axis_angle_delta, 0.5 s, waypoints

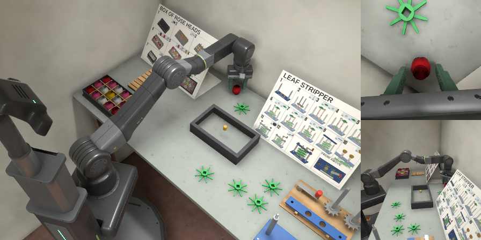R 647 -479 45, 0 0 -100, -26 97 0, 54. Base. Camera -513 -497 1151, 62 16 -77, 25 -97 0

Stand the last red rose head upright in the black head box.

position: 0.1 0.0 0.1; rotation: 0.46 -0.88 0.11 0.4; gripper: 3.5
base: 0.0 0.0 0.0
